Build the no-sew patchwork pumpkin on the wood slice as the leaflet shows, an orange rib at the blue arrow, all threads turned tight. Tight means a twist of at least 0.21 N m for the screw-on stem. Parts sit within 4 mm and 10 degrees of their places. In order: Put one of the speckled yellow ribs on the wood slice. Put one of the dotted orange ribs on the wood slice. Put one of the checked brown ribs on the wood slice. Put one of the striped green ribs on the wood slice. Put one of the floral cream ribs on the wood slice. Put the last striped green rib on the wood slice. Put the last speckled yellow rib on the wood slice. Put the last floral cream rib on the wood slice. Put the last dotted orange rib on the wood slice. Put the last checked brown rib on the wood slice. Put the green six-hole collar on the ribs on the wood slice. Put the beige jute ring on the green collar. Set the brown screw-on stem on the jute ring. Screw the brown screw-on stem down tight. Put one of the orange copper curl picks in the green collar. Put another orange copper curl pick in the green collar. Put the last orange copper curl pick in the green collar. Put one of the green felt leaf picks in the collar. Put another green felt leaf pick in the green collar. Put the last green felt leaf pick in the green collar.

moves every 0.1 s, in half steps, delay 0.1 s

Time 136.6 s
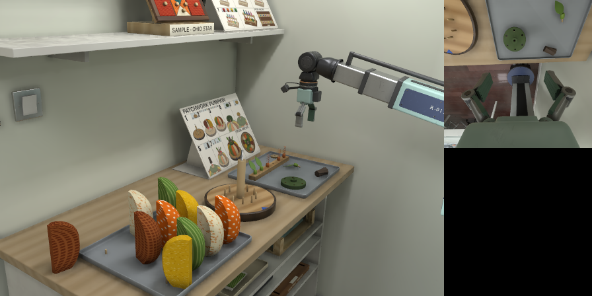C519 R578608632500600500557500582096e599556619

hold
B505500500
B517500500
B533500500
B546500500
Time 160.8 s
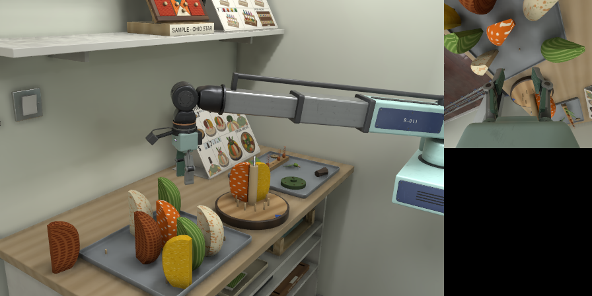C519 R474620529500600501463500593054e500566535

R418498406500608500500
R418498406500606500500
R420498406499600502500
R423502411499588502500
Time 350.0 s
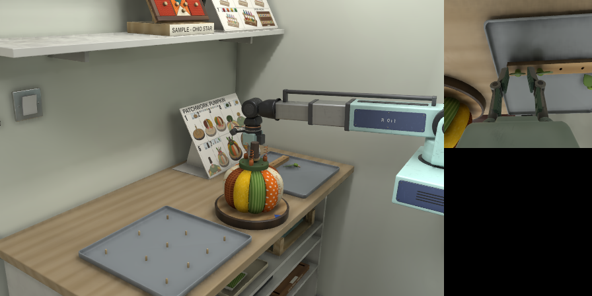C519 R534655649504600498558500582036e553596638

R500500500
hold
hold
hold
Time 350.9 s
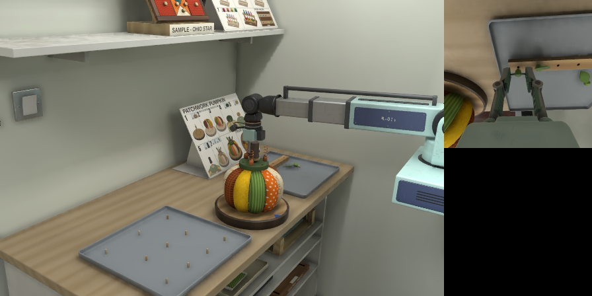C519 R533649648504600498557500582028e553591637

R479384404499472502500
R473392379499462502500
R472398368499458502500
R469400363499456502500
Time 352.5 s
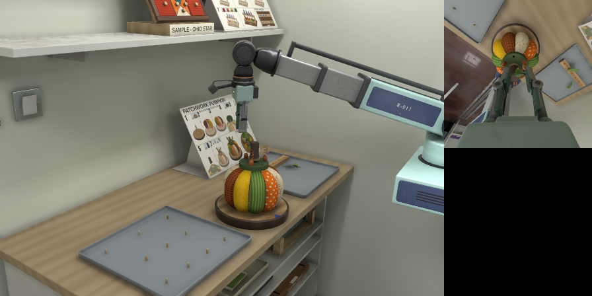C519 R516597575500600501482499598028e540547574

R499572491
R501546496
hold
R500508500
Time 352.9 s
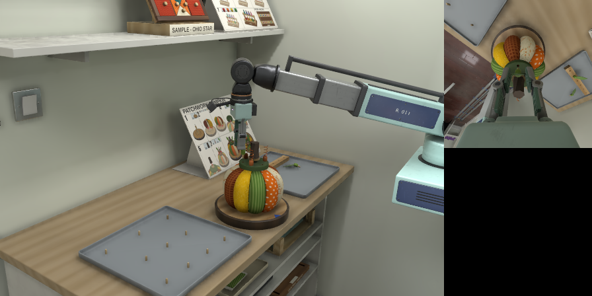C519 R516609573500600501479500598028e540557572

hold
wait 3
R500502500
R499508502
R499512502498500499500
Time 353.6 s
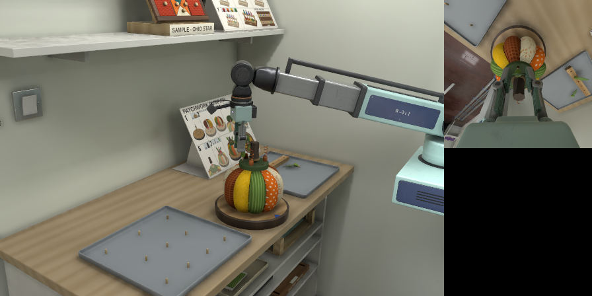C519 R516610573500600500479500598028e540558572

R499514502
R499514502
R500514500
R500514500
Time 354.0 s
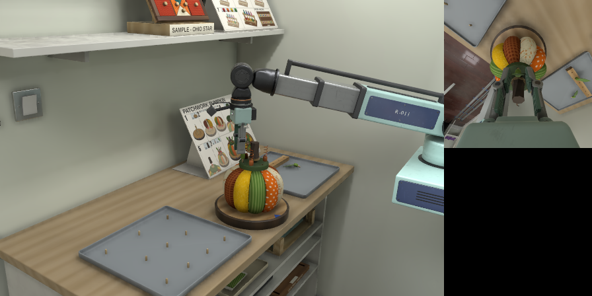C519 R516612573500600500479500598028e540560572

R502514501
R502512501
R502512501
hold
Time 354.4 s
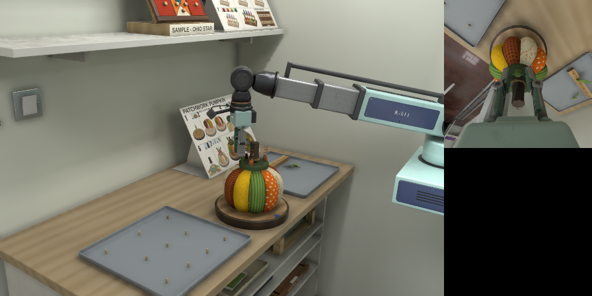C519 R516614573500600500479500598028e540562572

R500506500
R500504500500500500510
R500504500500500500509
hold
hold
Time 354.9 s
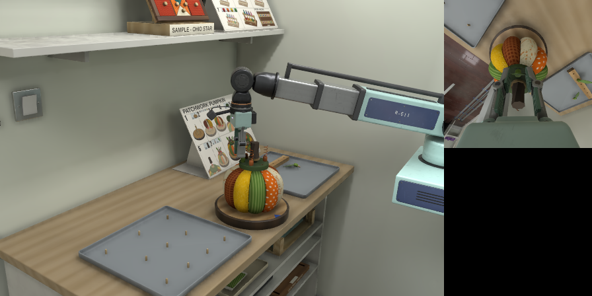C519 R516615573500600500479500598029e540562572

hold
hold
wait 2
R500478500
R500454500
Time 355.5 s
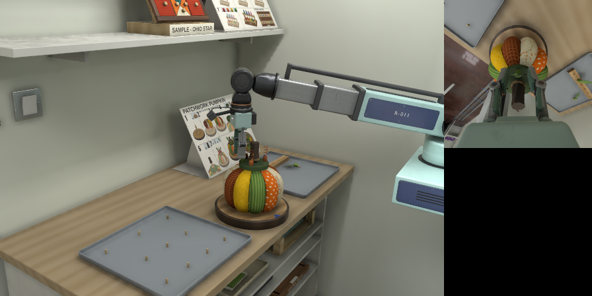C519 R516616573500600500479500598038e540563572

R502422507500502500500
R507406519500504500506
R513420546500510500500
R521450575500516500500
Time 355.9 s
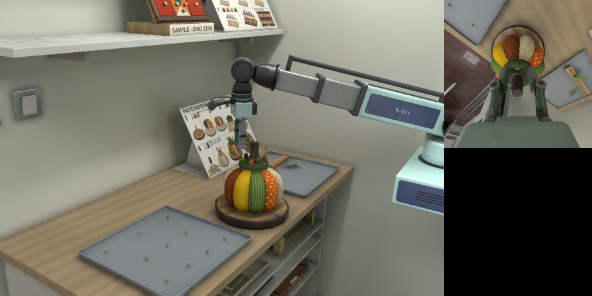C519 R516606574500600500480500598038e541554573

R528496605500526500500
R534534626501534498500
R539558640501540498500
R541570645501542498500
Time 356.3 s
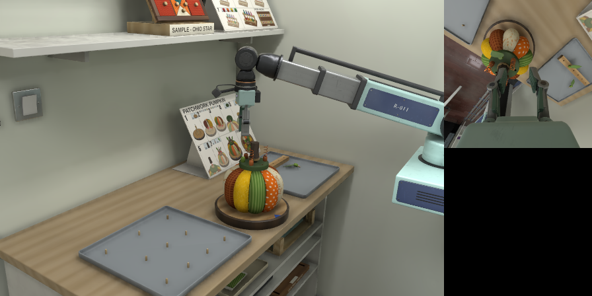C519 R520602588500600499492501600044e544551585

R543574647501544498500
R543574647501544498500
R541576646501544498500
R541576646503544499500
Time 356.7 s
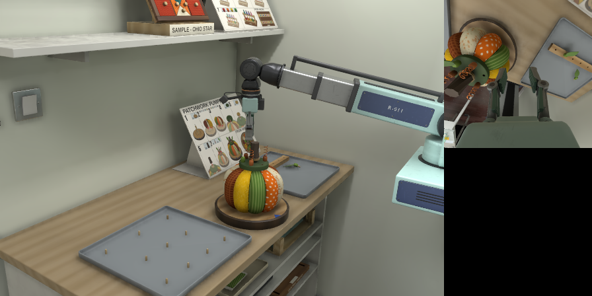C519 R527613611501600499516501599044e550561605

R543576647503544499500
R543576647503544499500
R541574645503542499500
R539574640503540499500
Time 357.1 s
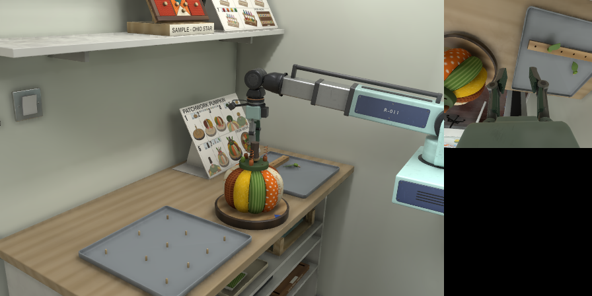C519 R533625635502600499539500592044e555571625

R534574619501532498500
R527574596501522498500
R518570562
R511560533
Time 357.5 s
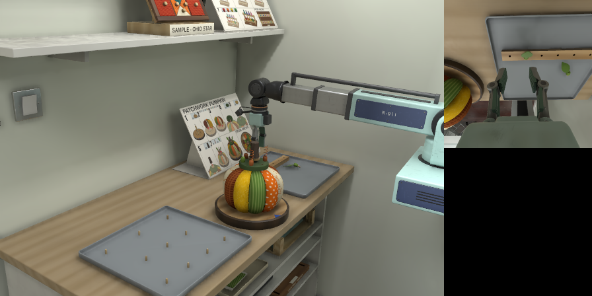C519 R539637655502600498556500583044e559581642

R505540512
hold
hold
R500502500
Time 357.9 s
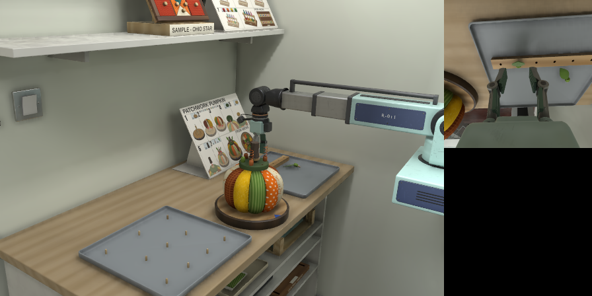C519 R540645659503600499558500582044e560588646

hold
hold
R499520502499500497500
R499540504497498495500
R499552504
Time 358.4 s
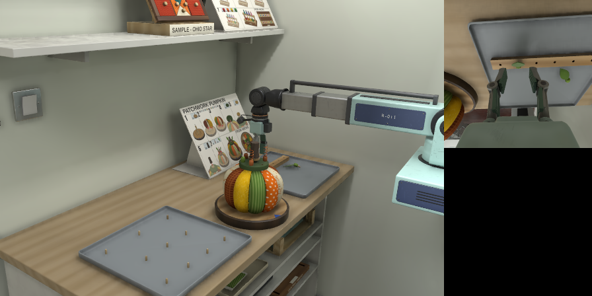C519 R540646659503600499558499582044e560589646

R502552501
R503536499498500499500
R503520499
hold
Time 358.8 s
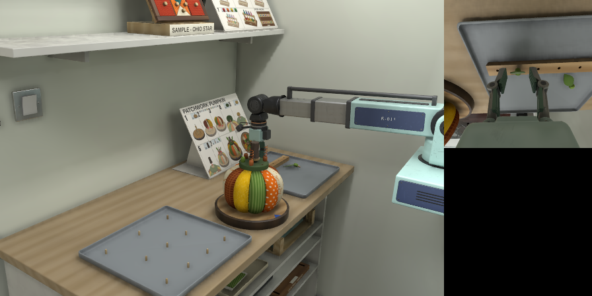C519 R540654659505600498557499582044e559595647

R500504500500500500460
R500502500500500500460
R500500500500500500460
R500500500500500500464
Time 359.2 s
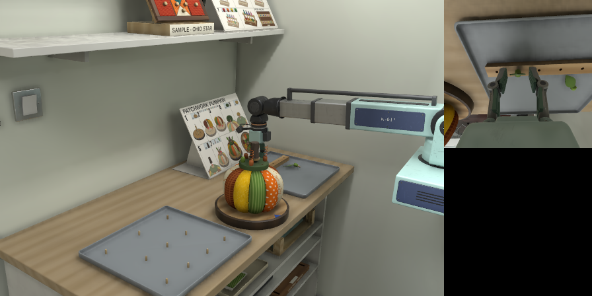C519 R541655659505600497557500582036e559596647

hold
hold
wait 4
R500480500
R501458498
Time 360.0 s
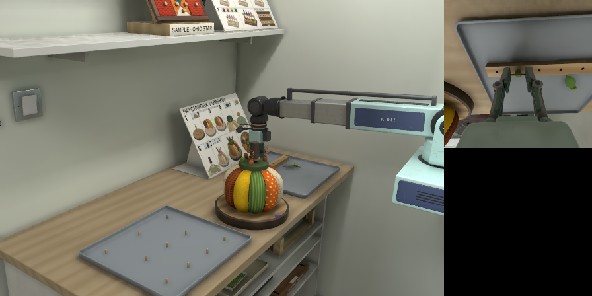C519 R540655659505600497557500582028e559596647

R499426489500504500500
R498406474500512500500
R492400443502532501500
R488406410504550501500
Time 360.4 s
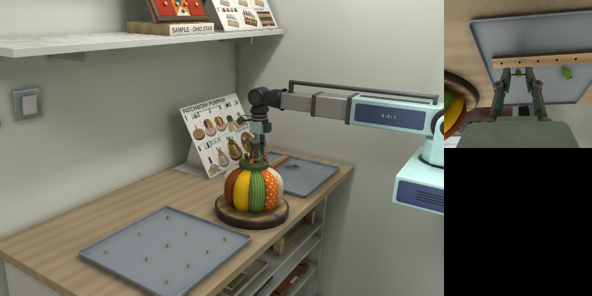C519 R540643657505600497560500580028e559588646

R486418383504566499500
R486424368504576501500
R484430361504580501500
R485432359504582501500
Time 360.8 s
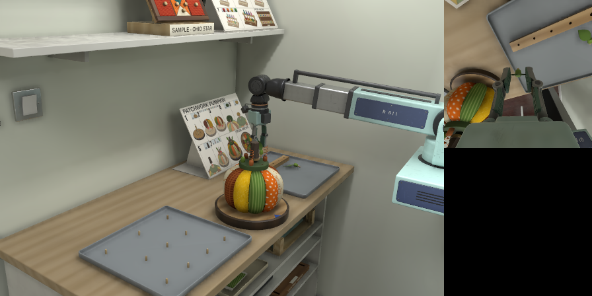C519 R538630639503600499584498554028e558576631

R485432357501582503500
R485432357501584503500
R485432357501584503500
R485434359501582503500
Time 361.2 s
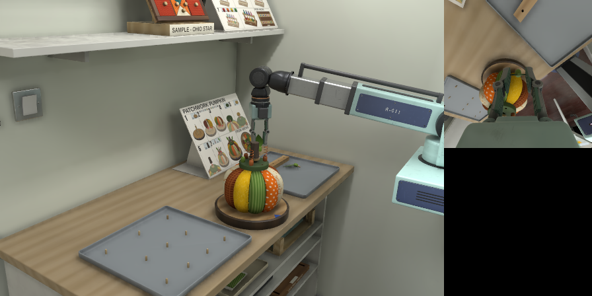C519 R535619616502600499599498511028e558567611

R484438368501570503500
R487444381499556502500
R489460400499536502500
R491478422
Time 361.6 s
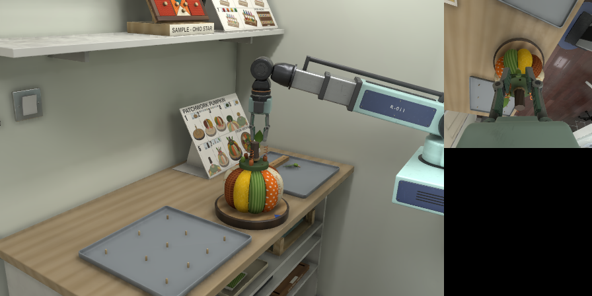C519 R533609596500600500597500474028e557558593

R495502448
R496520472
R498522487
hold
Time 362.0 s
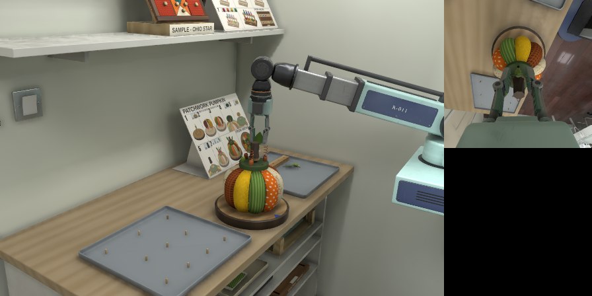C519 R532609587500600500595500469028e556557584

hold
hold
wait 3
R502504501
R502508501501502498500
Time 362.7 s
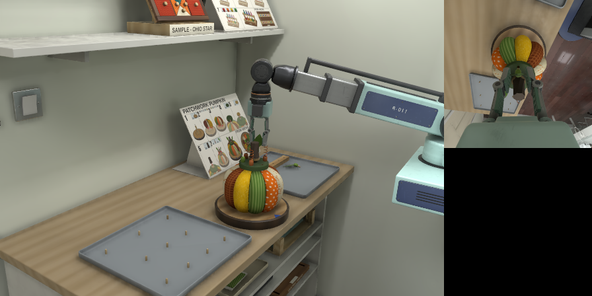C519 R532610587500600500595500469028e556559584

R502512501
R500512500
R500514500500502500500
R500514500
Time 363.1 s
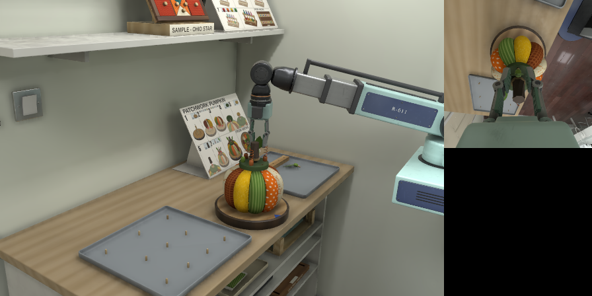C519 R532612587501600500595499468028e556560584

R500514500
R499514497
R499514497
R499512497
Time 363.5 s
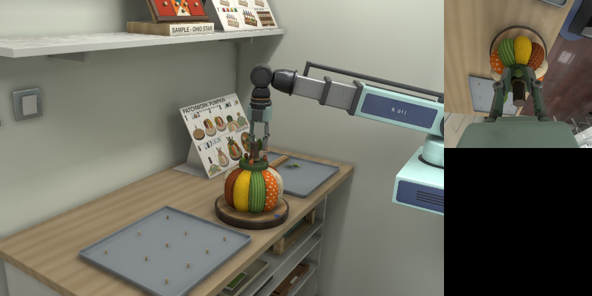C519 R532614587500600500595500468028e556562584

R500510500
hold
R500504500500500500510
R500504500500500500509
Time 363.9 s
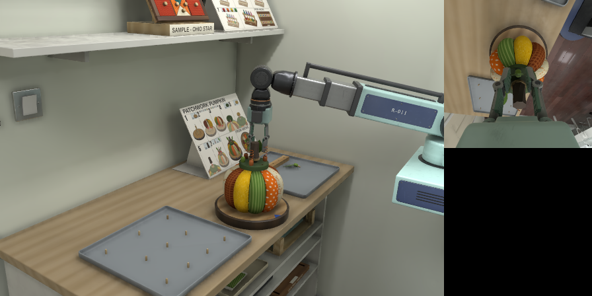C519 R532615587500600500595500468028e556563584

hold
hold
hold
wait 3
R500478500
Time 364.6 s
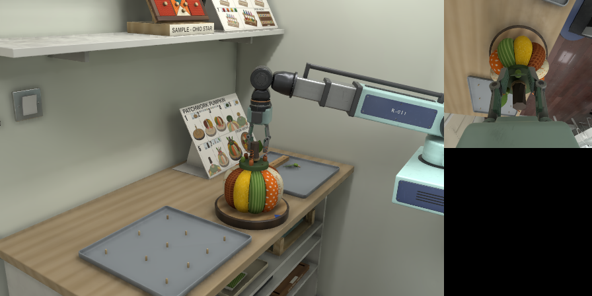C519 R532616587500600500595500468038e556563584

R502454501
R506432508500498500500
R512426523500496500489
R525452548500488500500
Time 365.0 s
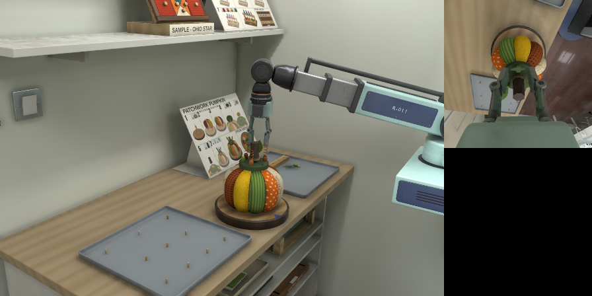C519 R532608587500600500595500468038e556559584

R540488575501476498500
R555528601501456498500
R565552621500438500500
R573566631500426500500
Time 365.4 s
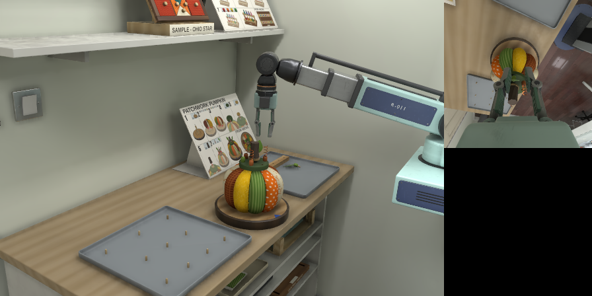C519 R539607599501600500599499483027e561555592

R575570636500420500500
R575572636502418501500
R577574639502416501500
R577574639502416501500
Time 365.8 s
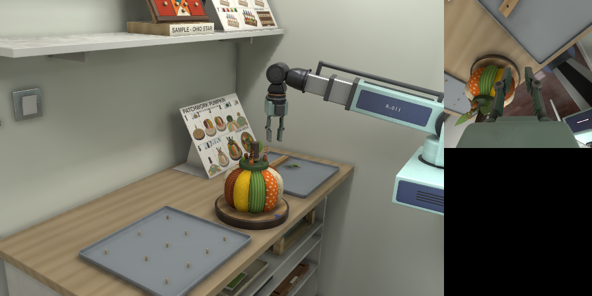C519 R550618621500600500597500526027e572564609

R577574639502416501500
R575574638502416501500
R577574639502414501500
R577572639503414499500
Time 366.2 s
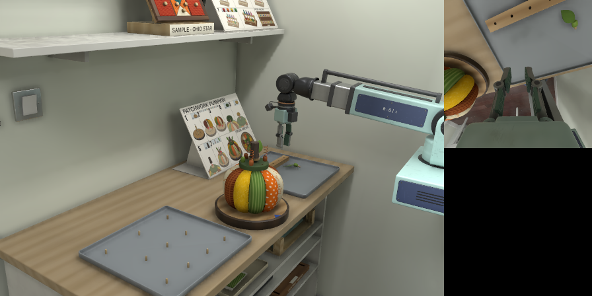C519 R563630643499600500575501566027e583574627

R577572639503416499500
R575572638503420499500
R572574633502426501500
R565576616500440500500
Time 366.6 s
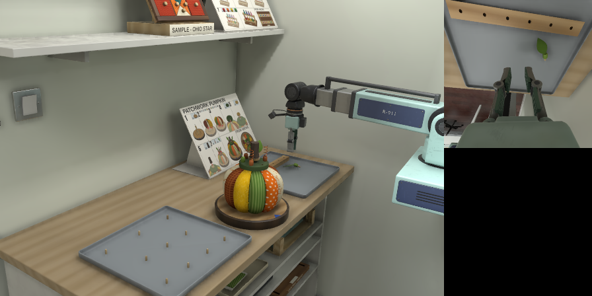C519 R575642665500600500538500593027e592584645

R551576593500458500500
R533570563
R517560533503490499500
R508540515503496499500
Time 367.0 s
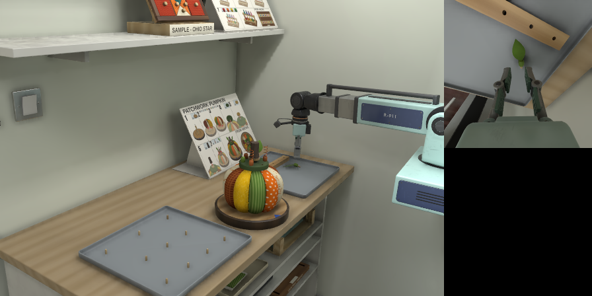C519 R583653679499600499516501599027e599594660

R503522505
hold
hold
hold
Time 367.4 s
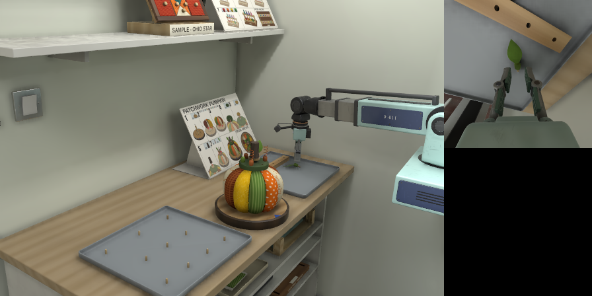C519 R583657680500600500515500599027e600598661

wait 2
R499514497
R499526497
R499536497
R500534500
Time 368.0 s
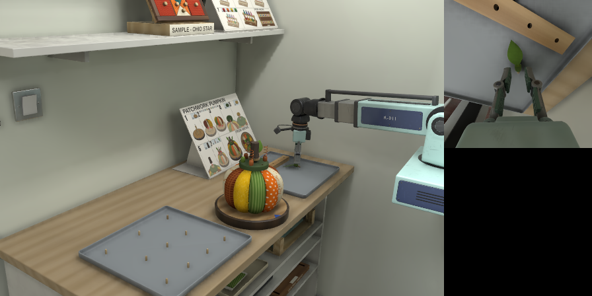C519 R583660680500600500515500599027e599599661

R500524500
hold
hold
R500502500500500500473
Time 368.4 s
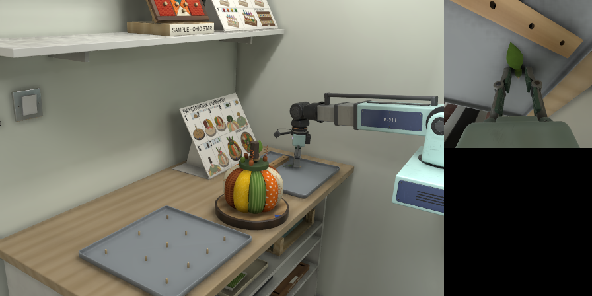C519 R583663680500600500515500599027e599603661

R500500500
hold
hold
hold
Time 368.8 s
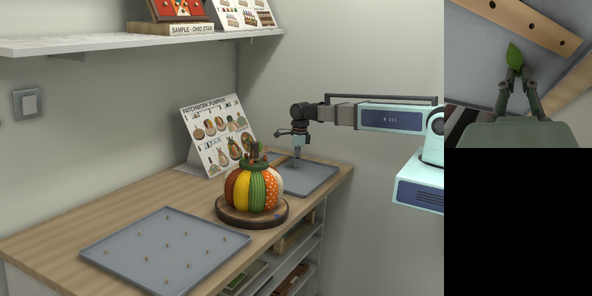C519 R583663680500600500515500599013e599603661

hold
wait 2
R498480499
R497462497500504500500
R491456489500522500500
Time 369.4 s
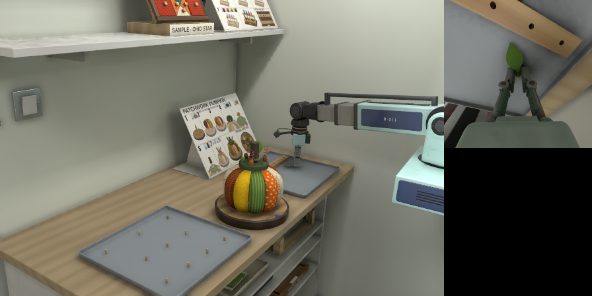C519 R583662680500600500515500599013e599603661

R486464479500542500500
R481476473500568500500
R478488470500588500500
R478494470500604500500
